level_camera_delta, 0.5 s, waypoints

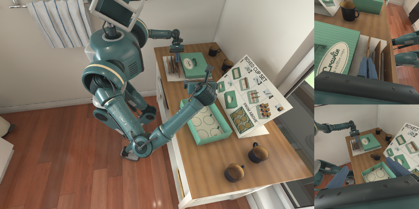R 197 525 551, 13 51 85, 99 -9 -9, 110. L 160 765 1047, 7 67 -74, -100 0 -9, 2. Base. Camera 1616, 0 78 62, 100 0 0

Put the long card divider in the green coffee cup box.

L502450497500500500498 B500500500
